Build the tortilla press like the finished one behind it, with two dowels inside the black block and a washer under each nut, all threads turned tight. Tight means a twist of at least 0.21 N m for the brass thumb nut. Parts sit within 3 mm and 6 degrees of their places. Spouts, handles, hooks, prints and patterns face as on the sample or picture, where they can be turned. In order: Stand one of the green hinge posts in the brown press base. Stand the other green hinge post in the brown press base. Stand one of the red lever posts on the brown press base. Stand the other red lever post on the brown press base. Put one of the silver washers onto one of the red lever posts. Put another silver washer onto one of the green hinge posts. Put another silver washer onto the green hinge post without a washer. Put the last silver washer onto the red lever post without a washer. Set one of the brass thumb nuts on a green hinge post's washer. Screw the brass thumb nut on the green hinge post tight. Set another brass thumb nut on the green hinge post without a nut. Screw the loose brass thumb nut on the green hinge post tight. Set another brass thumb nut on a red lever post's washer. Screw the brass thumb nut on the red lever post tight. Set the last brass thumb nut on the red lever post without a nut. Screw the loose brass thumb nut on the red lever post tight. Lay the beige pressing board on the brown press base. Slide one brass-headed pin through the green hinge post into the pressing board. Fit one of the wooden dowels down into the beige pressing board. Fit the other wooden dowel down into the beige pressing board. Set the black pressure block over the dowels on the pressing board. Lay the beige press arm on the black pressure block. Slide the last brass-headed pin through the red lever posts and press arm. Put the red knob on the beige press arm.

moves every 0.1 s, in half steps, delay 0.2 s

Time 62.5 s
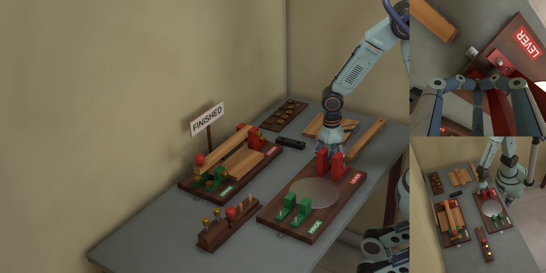C531 R590771637499600500454500411010t500487632i511506633m489507633e641640626

R500514500
R500508500m506498496
hold
hold
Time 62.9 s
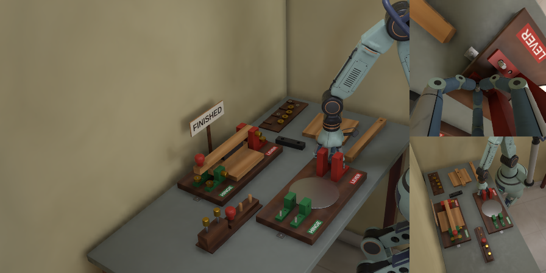C531 R590774637499600500454500411010t500487632i511506633m489507633e639641627

Rt500502499i496498497m504498497
Rt500501500i499499499m501499499
Rt500499500i501501500m499501500
Rt500497500i503502500m497502500
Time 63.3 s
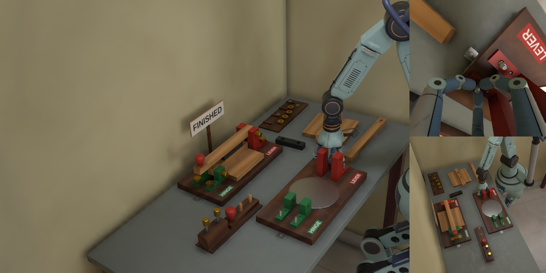C531 R590775637499600500454500411010t500487633i511506633m489507633e639641627

Rt500496500m496502500
Ri503502500m497501500
hold
hold
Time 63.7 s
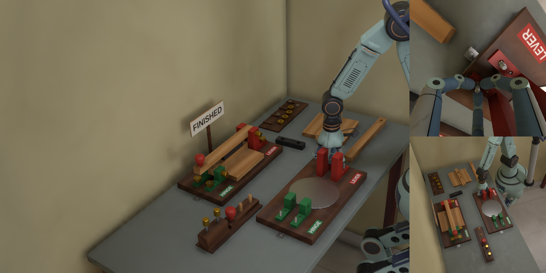C531 R590774637499600500454500411016t500484633i514507633m486508633e639640627

R500496500
R499476502
R496456510
R489452540497508501500
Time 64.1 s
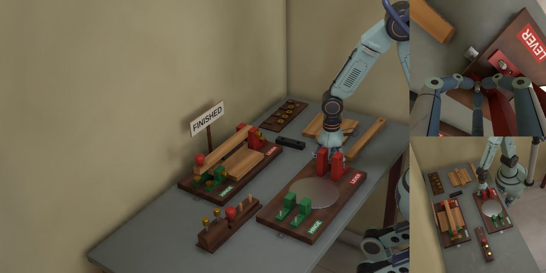C531 R590772637499600500454500411018t500483633i515508633m485508633e641640626

R477464573494518501500
R467480597492530505500
R463492614491542506500
R462498620491550511500
